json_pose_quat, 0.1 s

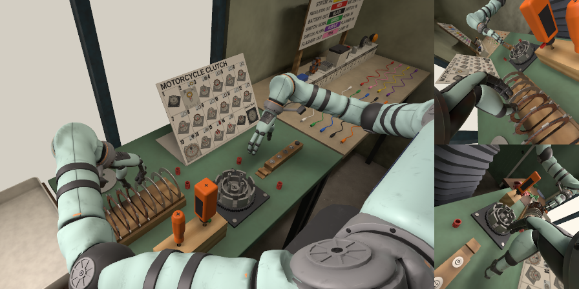R 452 -206 117, 0 0 -100, -9 100 0, 81, tips 12 -10 104, 18 88 104, 4 89 105. L 553 208 154, -1 -1 -100, 0 100 -1, 17, tips 13 -25 104, 20 -54 105, 5 -54 105. Base. Camera 77 412 709, 52 -56 -65, -70 -72 6
{"right": {"position": [0.452, -0.206, 0.117], "rotation": [0.001, -0.043, 0.999, 0.001], "gripper": 0.081, "thumb": [0.012, -0.010, 0.104], "index": [0.018, 0.088, 0.104], "middle": [0.004, 0.089, 0.105]}, "left": {"position": [0.553, 0.208, 0.154], "rotation": [0.003, 0.000, -1.000, 0.003], "gripper": 0.017, "thumb": [0.013, -0.025, 0.104], "index": [0.020, -0.054, 0.105], "middle": [0.005, -0.054, 0.105]}, "base": [0.000, 0.000, 0.000]}

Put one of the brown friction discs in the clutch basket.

{"right": {"gripper": 0.080, "thumb": [0.012, -0.009, 0.103], "index": [0.018, 0.089, 0.104], "middle": [0.004, 0.089, 0.106]}, "left": {"position": [0.553, 0.209, 0.154], "rotation": [0.000, -0.001, -1.000, 0.000], "thumb": [0.013, -0.024, 0.105], "index": [0.020, -0.054, 0.106], "middle": [0.005, -0.055, 0.105]}}
